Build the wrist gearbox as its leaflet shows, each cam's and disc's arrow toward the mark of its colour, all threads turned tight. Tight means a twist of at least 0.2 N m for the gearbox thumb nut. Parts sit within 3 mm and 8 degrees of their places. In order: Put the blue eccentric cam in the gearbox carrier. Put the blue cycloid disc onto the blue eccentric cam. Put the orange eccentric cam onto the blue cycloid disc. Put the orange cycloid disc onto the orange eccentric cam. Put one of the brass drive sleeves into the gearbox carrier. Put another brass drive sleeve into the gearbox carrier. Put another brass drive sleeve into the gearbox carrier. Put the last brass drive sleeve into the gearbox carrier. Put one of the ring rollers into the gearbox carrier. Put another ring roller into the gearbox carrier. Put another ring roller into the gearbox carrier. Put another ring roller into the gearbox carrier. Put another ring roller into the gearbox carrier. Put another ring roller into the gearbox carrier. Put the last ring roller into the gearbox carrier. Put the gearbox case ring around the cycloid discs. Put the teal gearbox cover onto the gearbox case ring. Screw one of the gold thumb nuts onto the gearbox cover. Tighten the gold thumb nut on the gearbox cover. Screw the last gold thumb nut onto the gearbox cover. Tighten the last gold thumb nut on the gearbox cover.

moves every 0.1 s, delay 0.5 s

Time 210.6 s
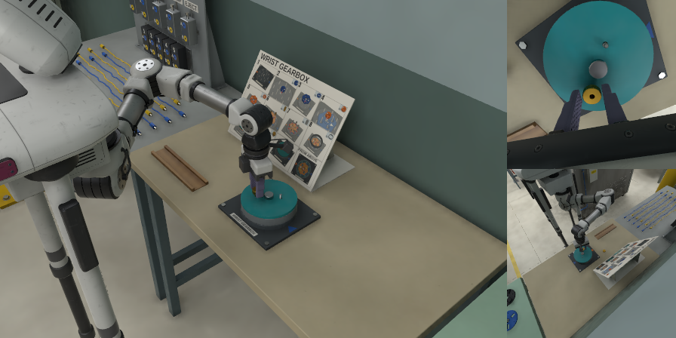C538 R498731516500600500556500417031e423667567

R500500500500443500500
R500500500500463500500
R500500500500485500500
hold
R500500500500500500469
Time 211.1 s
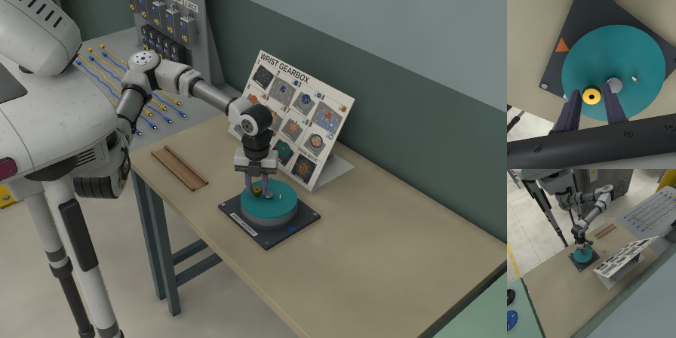C538 R498731516500600500600500506031e423659565

hold
hold
hold
hold
hold
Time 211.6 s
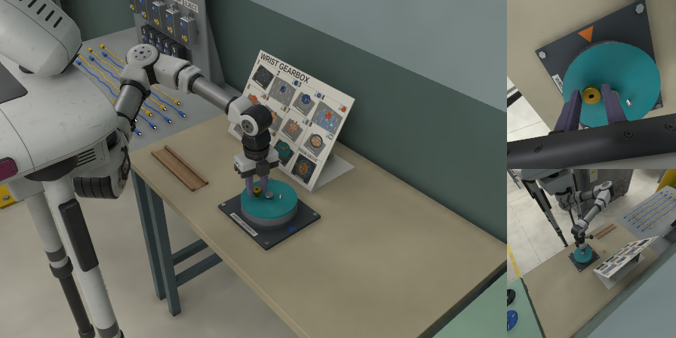C538 R498731516500600500588500548031e423656564

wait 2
R500500500500523500500e500510503
R500500500500546500500
R500500500500559500500
R500500500500560500500
R500500500500560500500
R500500501500560500500
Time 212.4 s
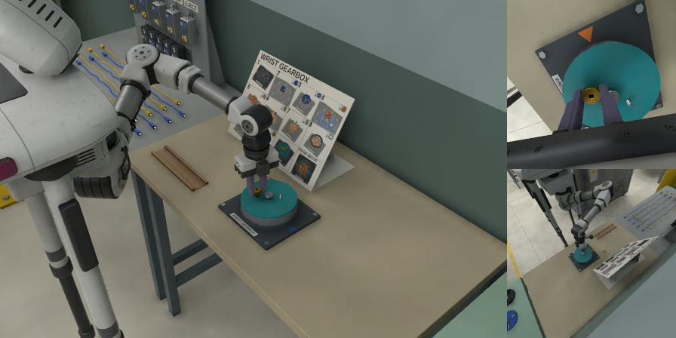C538 R498731516500600500589500547024e423658564

R500500501500560500500
R500500501500560500500
R500499501500560500500
R500499501500560500500e502515502
R500499500500560500500
